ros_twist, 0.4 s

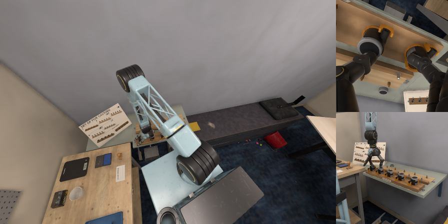R 558 119 961, 19 1 -98, -10 99 -1, 59, tips 0 -42 175, 30 119 162, 0 40 178, -30 125 157. Base. Camera 5 168 2049, 54 -28 -79, -47 -89 0

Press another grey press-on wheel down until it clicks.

twist: {linear: {x: 0.000, y: 0.002, z: -0.004}, angular: {x: 0.00, y: 0.00, z: 0.00}}
gripper: {position: 0.059}
thumb: {thumb_x: 0.000, thumb_y: 0.000, thumb_z: 0.003}
index: {index_x: 0.000, index_y: 0.000, index_z: 0.000}
middle: {middle_x: 0.000, middle_y: 0.000, middle_z: 0.000}
ring: {ring_x: 0.000, ring_y: 0.000, ring_z: 0.000}
cmd_vel: {linear: {x: 0.000, y: 0.000}, angular: {z: 0.000}}
